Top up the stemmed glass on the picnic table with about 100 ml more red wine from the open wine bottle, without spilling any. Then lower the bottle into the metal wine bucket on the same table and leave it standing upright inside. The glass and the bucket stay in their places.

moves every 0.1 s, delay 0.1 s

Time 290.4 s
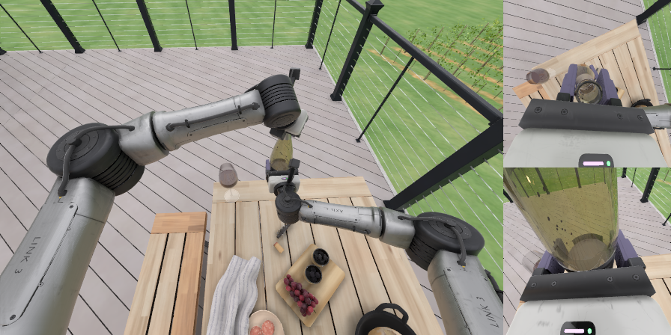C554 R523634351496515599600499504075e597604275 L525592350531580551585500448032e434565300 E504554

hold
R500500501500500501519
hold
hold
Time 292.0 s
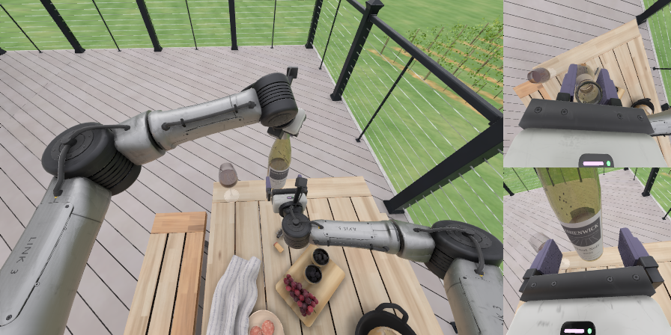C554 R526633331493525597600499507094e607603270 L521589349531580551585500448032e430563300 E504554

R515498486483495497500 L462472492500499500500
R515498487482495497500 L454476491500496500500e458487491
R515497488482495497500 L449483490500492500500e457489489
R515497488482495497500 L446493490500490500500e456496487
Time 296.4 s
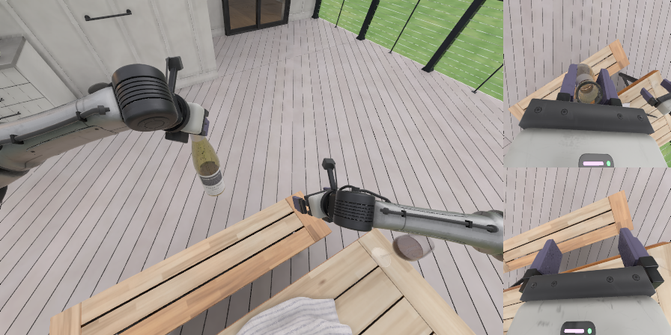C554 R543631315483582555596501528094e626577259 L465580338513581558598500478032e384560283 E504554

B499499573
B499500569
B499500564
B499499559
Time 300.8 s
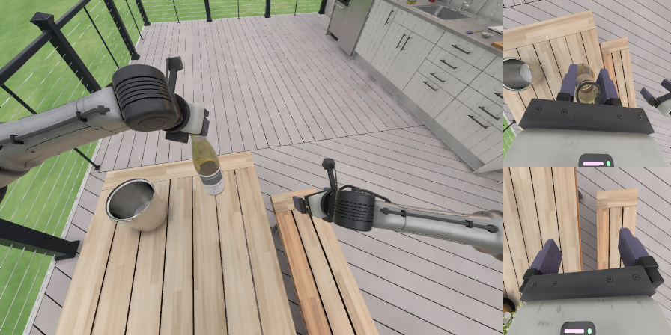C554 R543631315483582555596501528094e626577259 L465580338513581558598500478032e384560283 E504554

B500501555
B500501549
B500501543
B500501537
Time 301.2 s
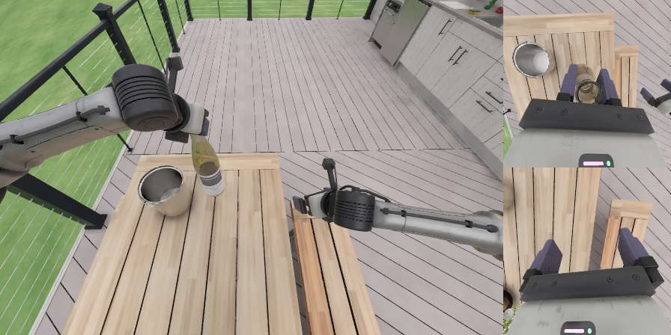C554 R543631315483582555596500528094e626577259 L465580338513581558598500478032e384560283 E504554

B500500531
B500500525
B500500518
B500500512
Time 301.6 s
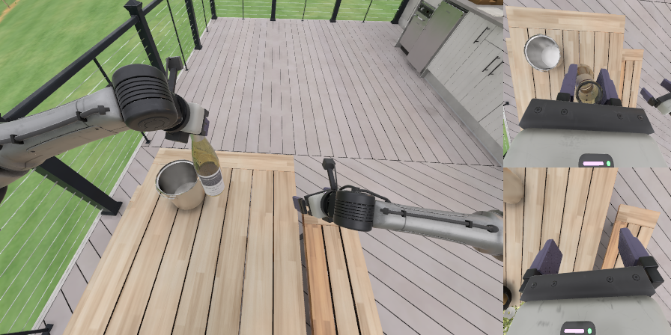C554 R544631315483582555596500528094e626577259 L465580338513581558598500478032e384560283 E504554

hold
hold
hold
hold
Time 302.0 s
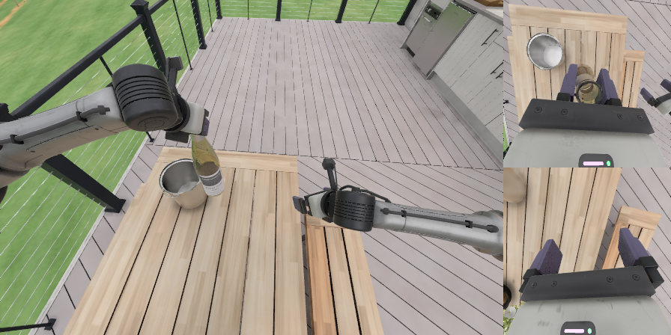C554 R544631315483582555596500528094e626577259 L465580338513581558598499478032e384560283 E504554

hold
L498498501
L494498504500499500500
L484499510500497500500
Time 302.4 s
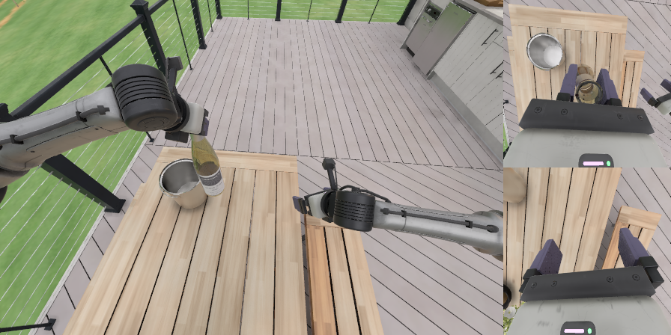C554 R544631315483582555596500528094e626577259 L464580339513581558598499479032e384560283 E504554

L475500516501494500500
L464502524501492501500
L457503528501491501500
L454503529501491501500
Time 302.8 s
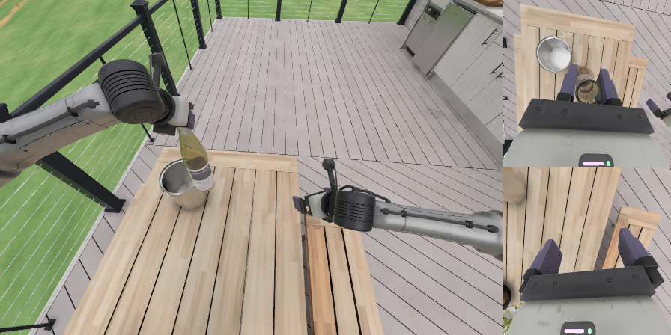C554 R544631315483582555596500528094e626577259 L453582347508580559599500487032e381562281 E504554

L455502528501490500500e489502491
L456502529501490500500e492499493
L455503530501490500500
L457507528501491501500
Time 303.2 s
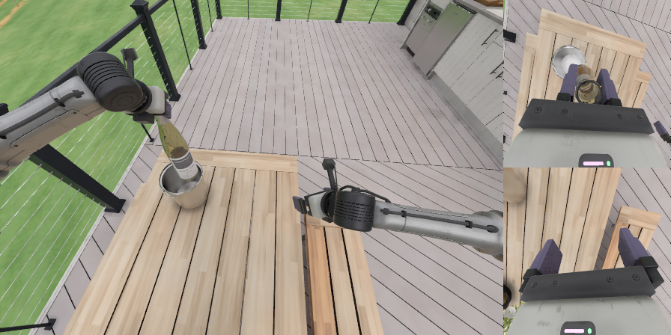C554 R544631315483582555596500528094e626577259 L431584361498580560600500504032e375564277 E504554

L463513523501492501500
L477524515500495500500
L488535507500498500500
L497543502e497517498
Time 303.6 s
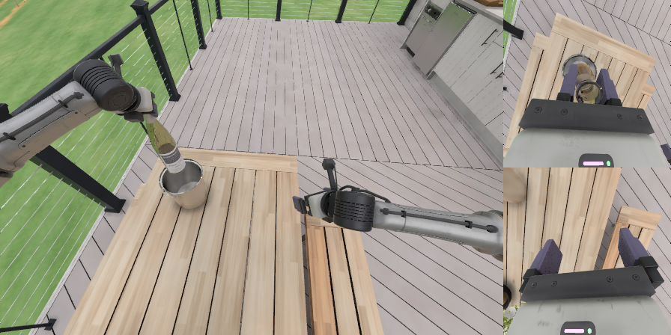C554 R544631315483582555596500528094e626577259 L420593368492580560599501511032e375567276 E504554

L500547500e498517498
L500547500e500517500
L500546500e501518500
L500547500e502521500
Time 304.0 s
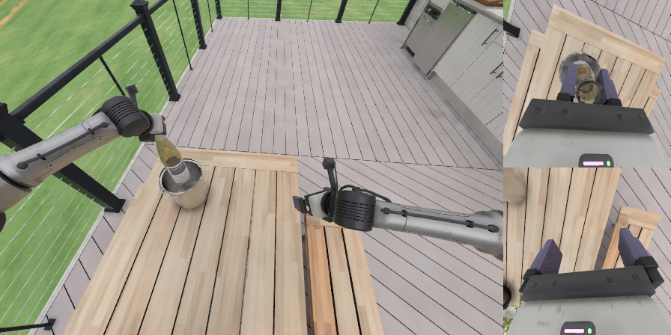C554 R544630315483582555596500528094e626577259 L419616369492579560599501511032e374577276 E504554

L500548500e503521500
L500549499e505521502
L500545499e505519501
L500536500e505516501
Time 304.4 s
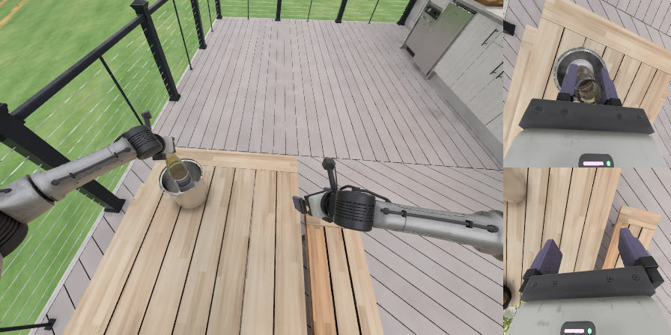C554 R544631315483582555596500528094e626577259 L420638368493579561599501511032e376586276 E504554

L500526500e505512502
L500517500e504508502
L500512500e503506501
L499508500e502504501
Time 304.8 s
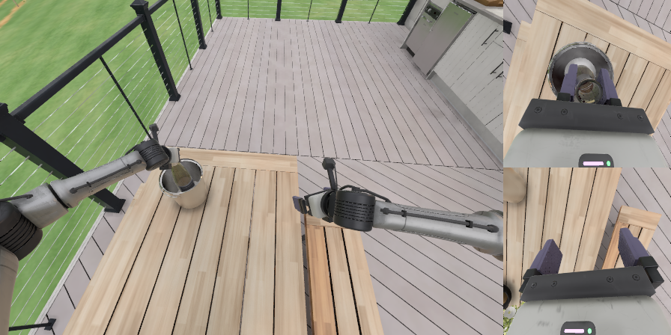C554 R544631315483582555596500528094e626577259 L420647368493579561599501511032e377590276 E504554

L499505500e501502501
L499502500
L500502499
L500502499
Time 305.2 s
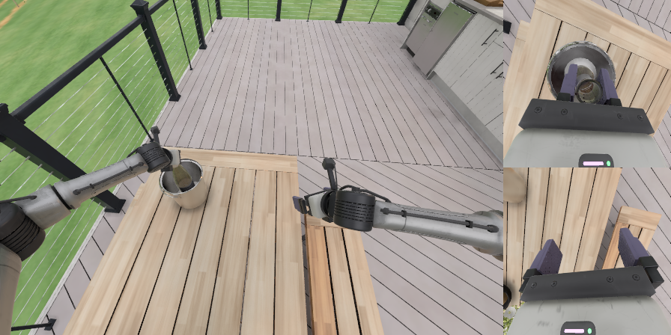C554 R543631315483582555596500528094e626577259 L420649369493579561599501511032e377591276 E504554

hold
hold
L500504500499499500536
hold
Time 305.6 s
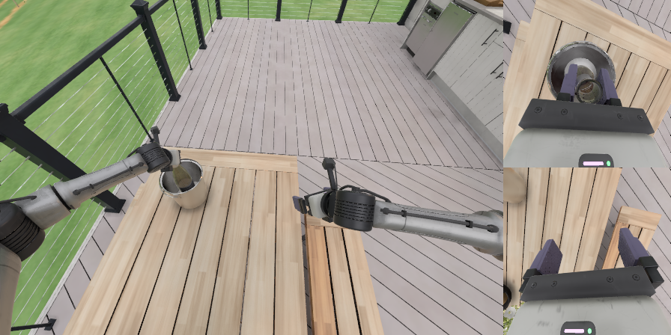C554 R543631315483582555596500528094e626577259 L419649369492579561599501512032e378591276 E504554

L501504499500500500500
hold
hold
hold
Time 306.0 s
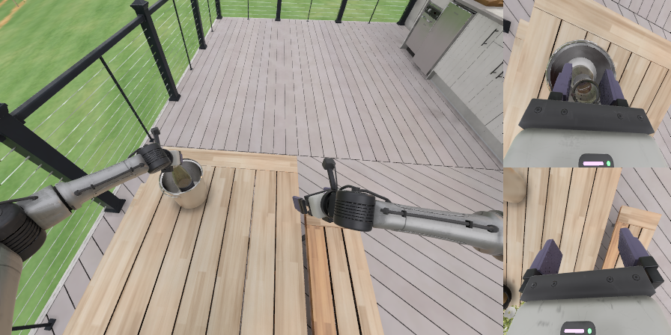C554 R544631315483582555596500528094e626577259 L420650368492579561599500512050e378592276 E504554

hold
hold
L500499499
L500497498
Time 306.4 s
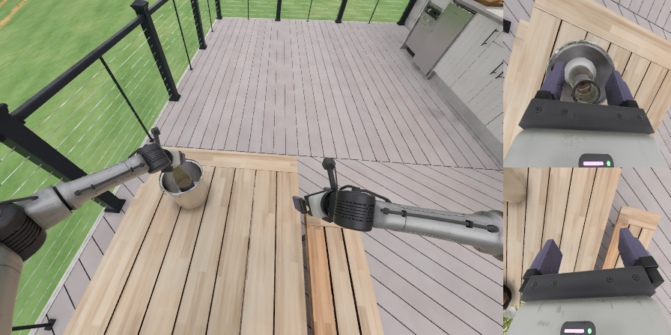C554 R544631315483582555596500528094e626577259 L420650368492579561599501512068e378592276 E504554

L500491494
L501482487
L503473481
L503466478
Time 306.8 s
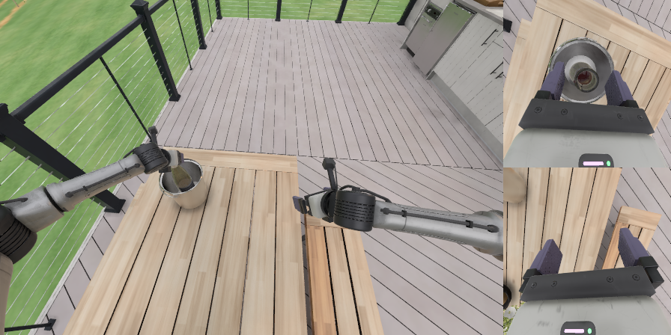C554 R544631315483582555596500528094e626577259 L420643363492579561599501512068e373589273 E504554

L503461478e485481489
L503458478e486480489
L503458479e488482490
L503461480e490484491
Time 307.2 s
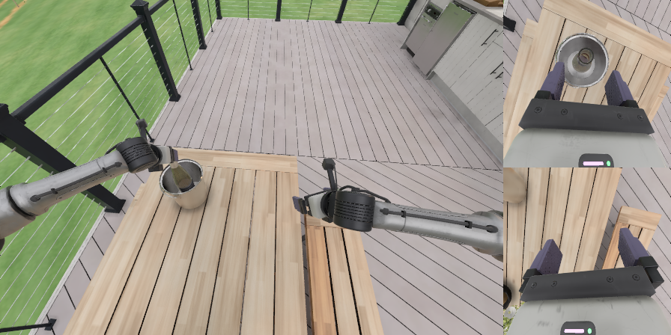C554 R544631315483582555596501528094e626577259 L422626353492579561599501512068e367582268 E504554

L502470485e492486493
L501483491e496493496
L500493496e498498498
hold
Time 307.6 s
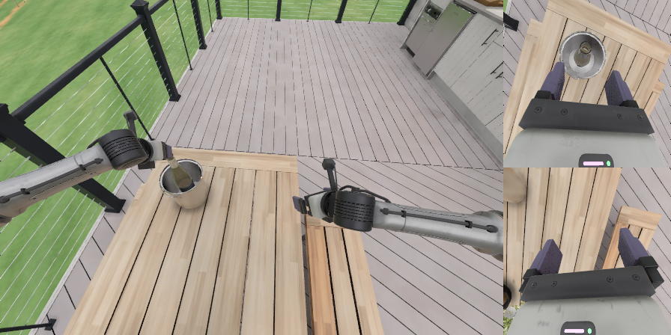C554 R544631315483582555596500528094e626577259 L422617349492579561599500512068e365578266 E504554

hold
hold
hold
hold
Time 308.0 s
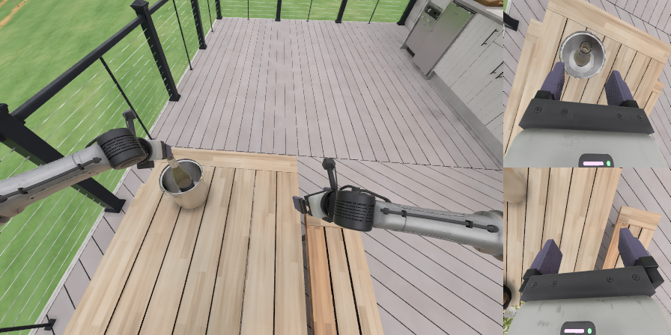C554 R544631315483582555596500528094e626577259 L422617349492579561599500512068e365577266 E504554

hold
L501500500
hold
hold
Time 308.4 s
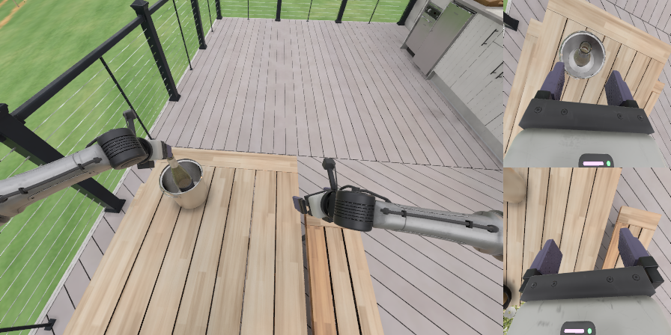C554 R544631315483582555596500528094e626577259 L422617349492579561599501512068e365578266 E504554

hold
hold
hold
hold
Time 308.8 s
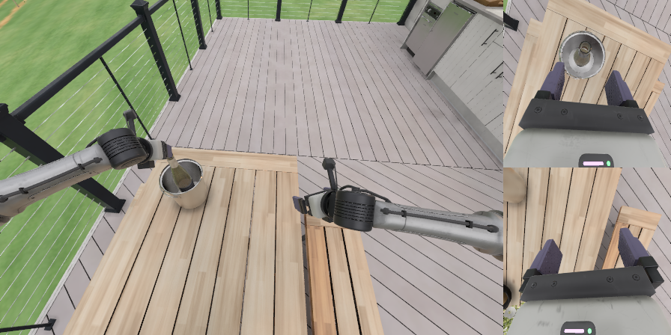C554 R544631315483582555596500528094e626577259 L422617349492579561599501512068e365578266 E504554

hold
hold
hold
hold
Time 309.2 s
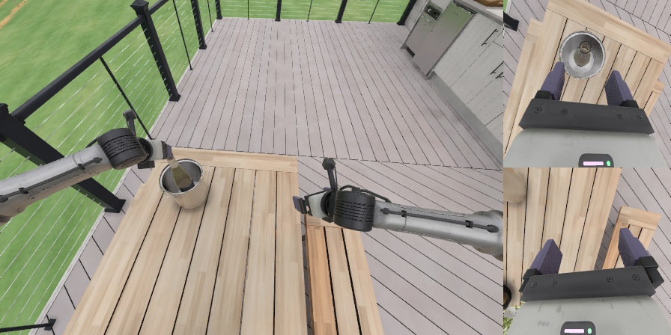C554 R544631315483582555596500528094e626577259 L422617349492579561599501512068e365578266 E504554

hold
hold
hold
hold
